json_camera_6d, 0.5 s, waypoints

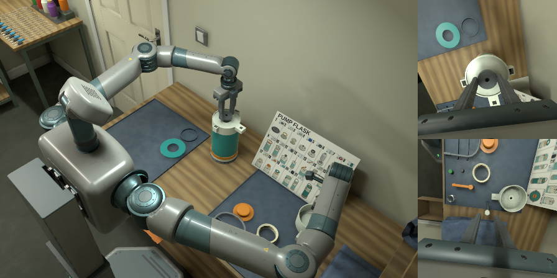R 392 288 1278, -2 68 73, 71 -51 49, 36. L 81 -113 1627, -1 67 74, 77 -47 44, 52. Base. Camera 1393, 1 -68 -73
{"right": {"position": [0.392, 0.288, 1.278], "rotation": [-0.707, -0.524, 0.475, 0.707, -0.509, 0.491], "gripper": 0.036}, "left": {"position": [0.081, -0.113, 1.627], "rotation": [-0.642, -0.569, 0.514, 0.767, -0.470, 0.437], "gripper": 0.052}, "base": [0.000, 0.000, 0.000]}

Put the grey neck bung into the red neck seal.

{"right": {"position": [0.393, 0.287, 1.279], "rotation": [-0.707, -0.523, 0.476, 0.707, -0.508, 0.492], "gripper": 0.036}, "left": {"position": [0.081, -0.096, 1.645], "rotation": [-0.642, -0.569, 0.514, 0.767, -0.464, 0.443], "gripper": 0.042}, "base": [0.000, 0.000, 0.000]}
